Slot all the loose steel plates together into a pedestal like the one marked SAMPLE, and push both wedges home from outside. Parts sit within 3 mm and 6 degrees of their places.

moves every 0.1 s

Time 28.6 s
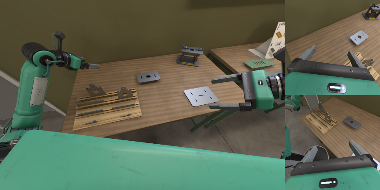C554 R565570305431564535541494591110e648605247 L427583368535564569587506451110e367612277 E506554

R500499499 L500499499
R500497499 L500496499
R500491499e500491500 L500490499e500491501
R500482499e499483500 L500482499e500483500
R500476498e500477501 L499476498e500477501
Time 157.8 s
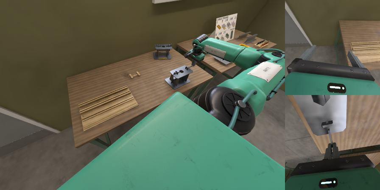C554 R610627424526595515450500587004e630559329 L351584270473564572595506530110e376612163 E459554

R499498498
R498497498
hold
hold
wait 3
R498500497500501500500
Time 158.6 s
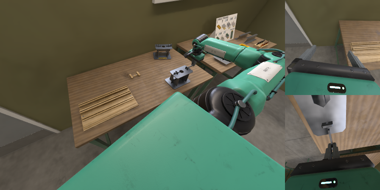C554 R610626423526595515450500587004e630559329 L351584270473564572595506530110e376612163 E459554

R497502496500502499500
R496502496500503499500
R496502496500503500500
R497501496
R498499496500501500500
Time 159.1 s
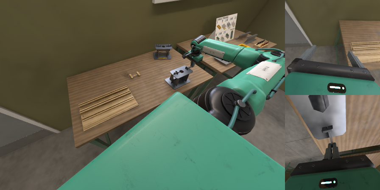C554 R608628422528595514454500589004e630559329 L351584270473564572595506530110e376612163 E459554

R498498496
R498498496
R499498496
R499498496
R499498496500500501500
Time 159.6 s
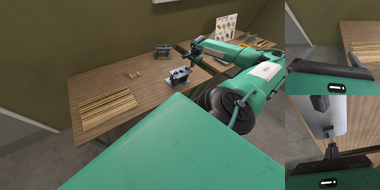C554 R607628421528595514454500589004e630559329 L351584270473564572595506530110e376613163 E459554

R499498496
R497498497500499500500
R496498498500497500500
R497498498
hold
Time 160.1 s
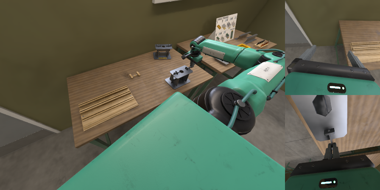C554 R606628420527595515453500588004e631559328 L351584270473564572595506530110e376613163 E459554

hold
hold
R496498498500498500500
R493498497
R491498495500498500500
R491498495
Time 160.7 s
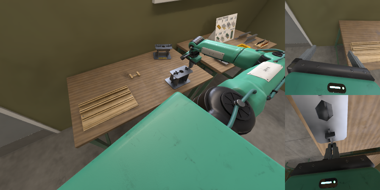C554 R603628419527595515450500587004e631559328 L351584270473564572595506530110e376612163 E459554

R492498495
R492497495
R493497495
R494497495
R495497496
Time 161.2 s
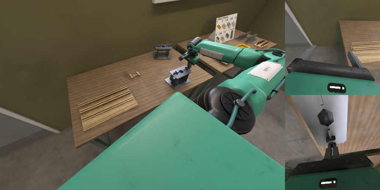C554 R600629418528595516450500587004e630558328 L351584270473564572595506530110e376612163 E459554

R496497496
hold
hold
R499497498e499504501
R501497499
R502497500
